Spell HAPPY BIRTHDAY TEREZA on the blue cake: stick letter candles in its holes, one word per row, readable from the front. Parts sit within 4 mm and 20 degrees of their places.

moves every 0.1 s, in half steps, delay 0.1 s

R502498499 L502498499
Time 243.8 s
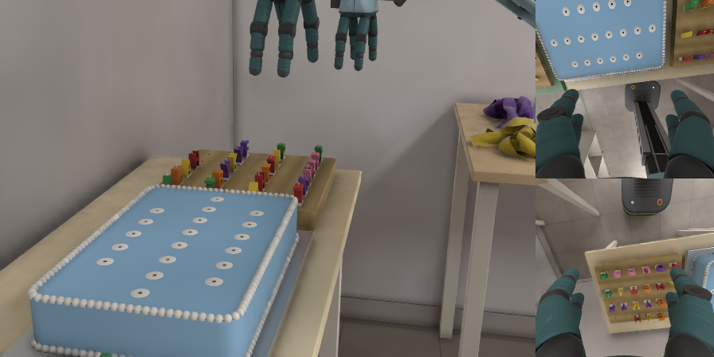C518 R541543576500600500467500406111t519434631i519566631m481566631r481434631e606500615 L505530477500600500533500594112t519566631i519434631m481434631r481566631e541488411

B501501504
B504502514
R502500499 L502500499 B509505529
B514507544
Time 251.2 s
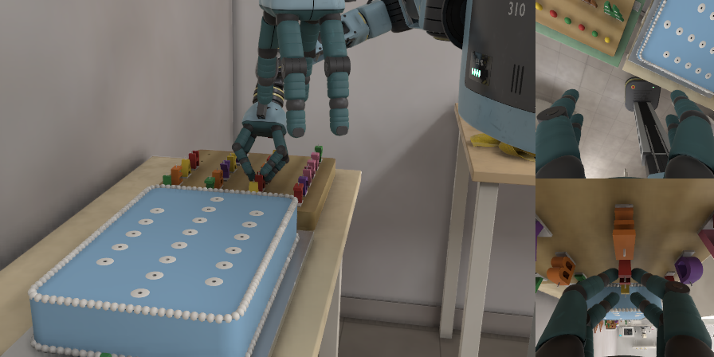C518 R495593551488581442598500480012t519486631i519515631m481515631r481485631e570521605 L507530404500600500480500598112t519566631i519434631m481434631r481566631e572488366

R502496499t500512494i500482492m500483492r500516492
R502476499t500521488i500468481m500470482r500530482
R502450499t500523487i500466478m500469480r500531480
R501414497t500521489i500467480m500476485r500524485e524504502
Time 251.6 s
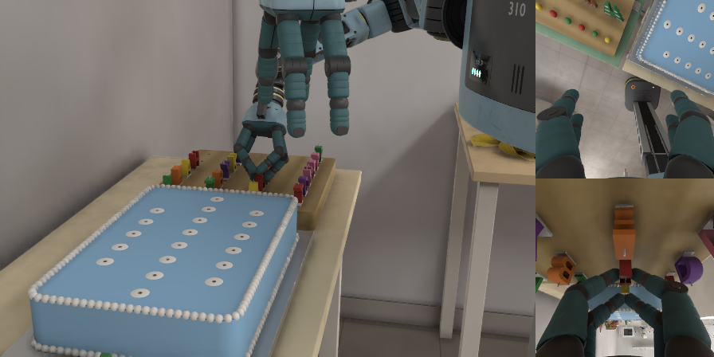C518 R495592551488581442598500480008t519489630i519513631m481505628r481494628e570521605 L507530404500600500480500598112t519566631i519434631m481434631r481566631e572488366

R501388495m500477485e522506501
R494376478t500520490i500468481m500478486r500522486
R484378458t500519490i500469481
R470400427
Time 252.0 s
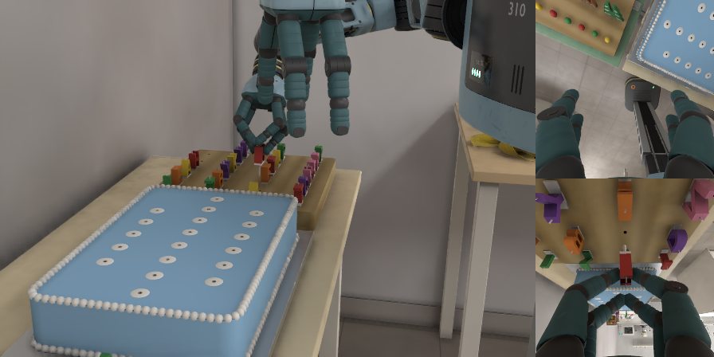C518 R495577550488581442598500479007t519489630i519513631m481505628r481495627e574521605 L507530404500600500480500598112t519566631i519434631m481434631r481566631e572488366

R458428402t500519491i500470482m500479487r500521487
R450458381
R447478371
R446492369t500518491
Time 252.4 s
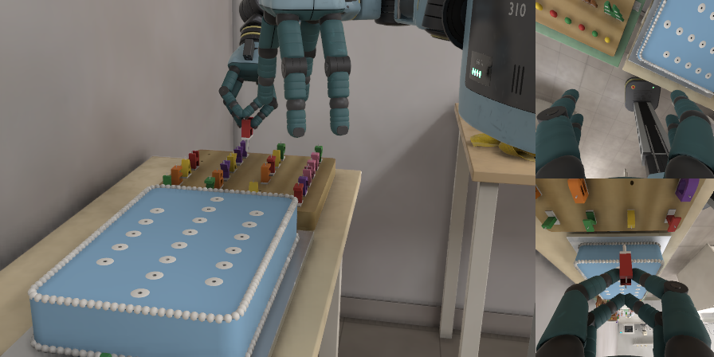C518 R488564537488581443598500480007t519489630i519513631m481505628r481495627e563519604 L507530404500600500480500598112t519566631i519434631m481434631r481566631e572488366

R446498367i500470483m500480488r500520488
R445500368i500471483e384476439
R445498368e384476427
R445498368e390474417
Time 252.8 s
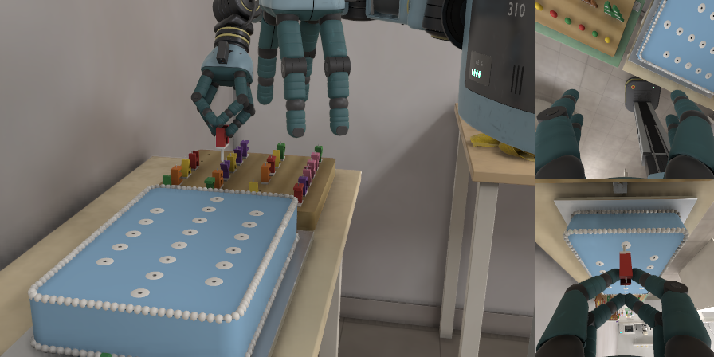C518 R479563516489581443598499480007t519489630i519513631m481505628r481495628e544515597 L507530404500600500480500598112t519566631i519434631m481434631r481566631e572488366

R445500368
R443498369
R443498369
R443498369
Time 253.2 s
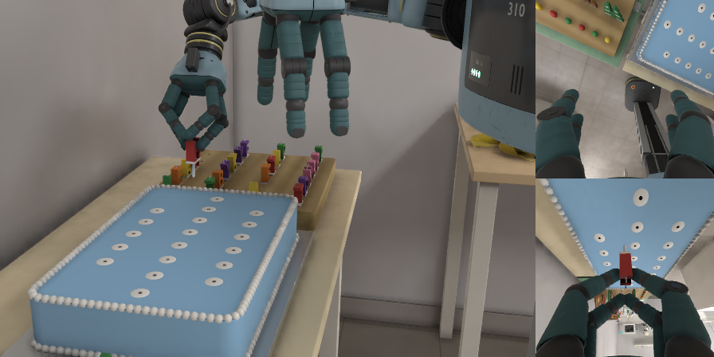C518 R469563495489581443598499480007t519489630i519513631m481505628r481495628e527512583 L507530404500600500480500598112t519566631i519434631m481434631r481566631e572488366

R445500368
R445500368
R444500370
R446504374t500517491m500481488r500519488
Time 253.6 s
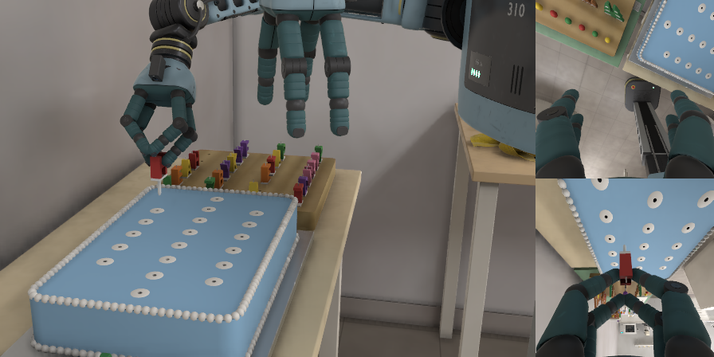C518 R459562474489581443598499480007t519489630i519513631m481505628r481495628e514511564 L507530404500600500480500598112t519566631i519434631m481434631r481566631e572488366

R448510382
R457522400
R467532422
R480536451t500518491i500469481m500480487r500521487
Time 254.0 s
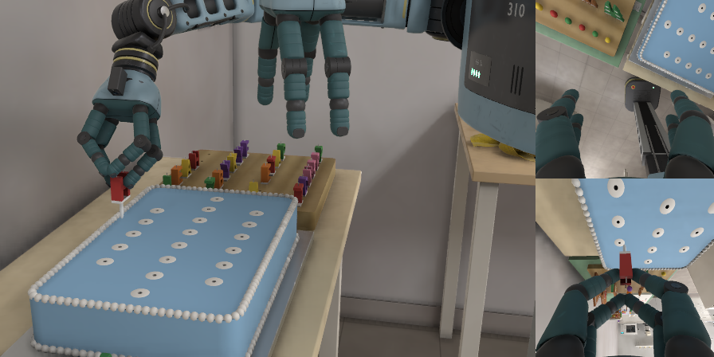C518 R450564454489581443598499480007t519489630i519513631m481505628r481495628e508514542 L507530404500600500480500598112t519566631i519434631m481434631r481566631e572488366

R491536477
R497526495
R499514503
hold
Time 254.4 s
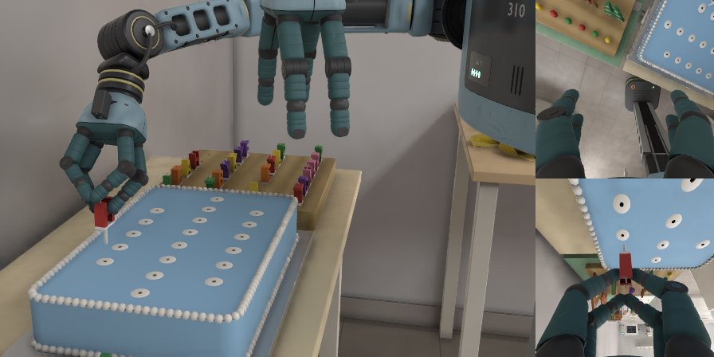C518 R447570447489581442598499480007t519489630i519513630m481505628r481495628e508517534 L507530404500600500480500598112t519566631i519434631m481434631r481566631e572488366

hold
hold
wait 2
R503498505
hold
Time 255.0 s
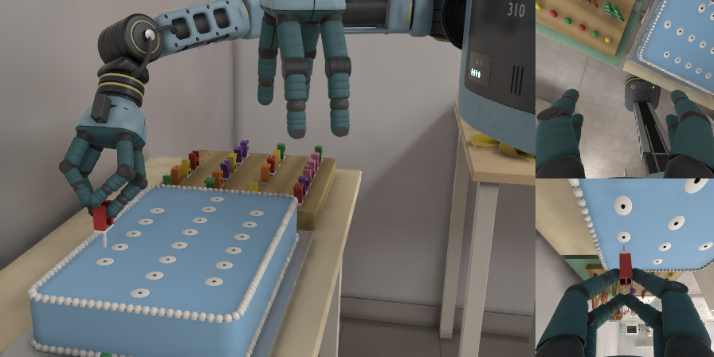C518 R447570448488581442598500480007t519489630i519513630m481505628r481495628e508518534 L507530404500600500480500598112t519566631i519434631m481434631r481566631e572488366

R503498505
hold
hold
hold
R502514503
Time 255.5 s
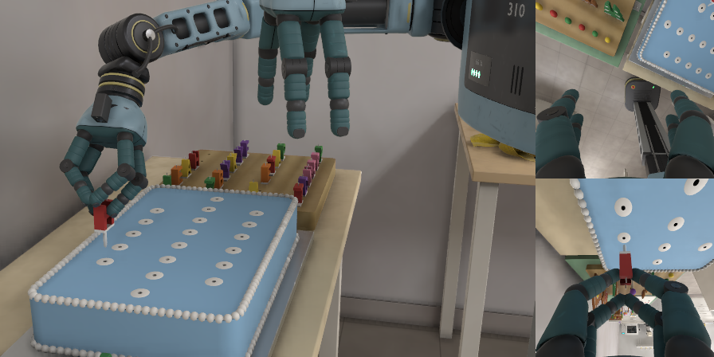C518 R447570448488581442598500480007t519489630i519513630m481505628r481495628e508518534 L507530404500600500480500598112t519566631i519434631m481434631r481566631e572488366

R501526502
R501532497
R501526495
R502520496
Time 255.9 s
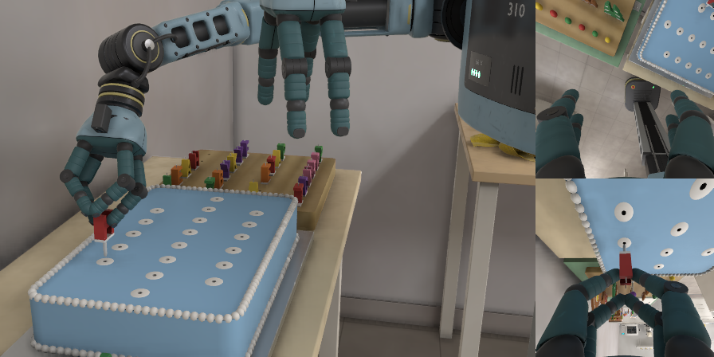C518 R447574448488581442598500480007t519489630i519513630m481505628r481495628e508519533 L507530404500600500480500598112t519566631i519434631m481434631r481566631e572488366

R503516501
R505510504
hold
hold
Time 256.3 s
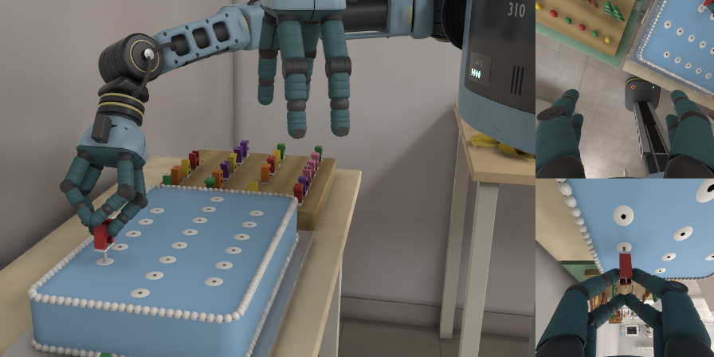C518 R447577447488581442598500480007t519489630i519513630m481505628r481495628e508521532 L507530404500600500480500598112t519566631i519434631m481434631r481566631e572488366

hold
R501516502
R501530502
R503536501
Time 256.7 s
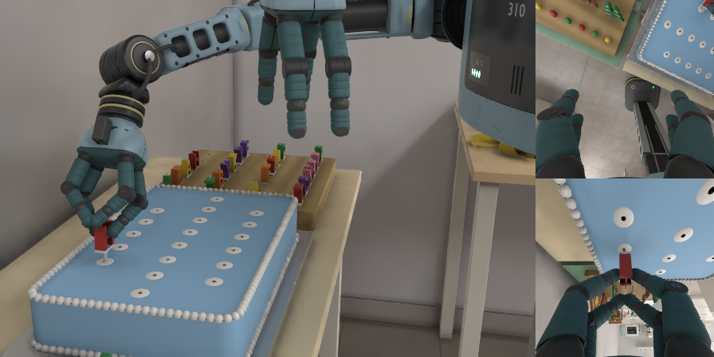C518 R447578447488581442598500480007t519489630i519513630m481505628r481495628e508521533 L507530404500600500480500598112t519566631i519434631m481434631r481566631e572488366

R503530501t500513494i500475487m500484491r500516491
R502516503t500505498i500491496m500494497r500506497
R502502503t500499500i500501500m500501500r500499500
Rt500497500i500504500m500503500r500497500
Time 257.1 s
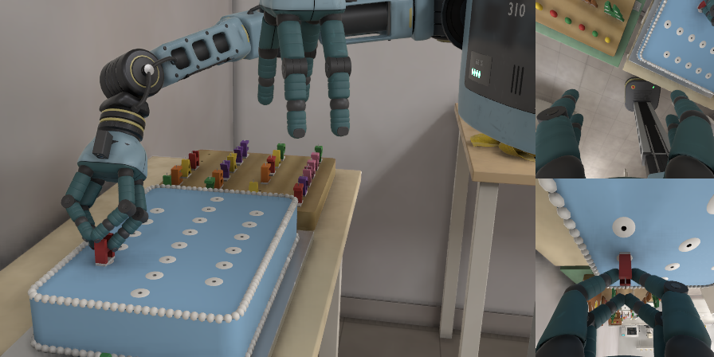C518 R447582447488581442598500480009t518488630i519513630m481506628r481494628e508524531 L507530404500600500480500598112t519566631i519434631m481434631r481566631e572488366

R503496501t500496500i500505500m500505500r500495500
R503476501i500504500
R506452506i500502500m500504500r500496500
R516436530t500498501m500506502r500495502
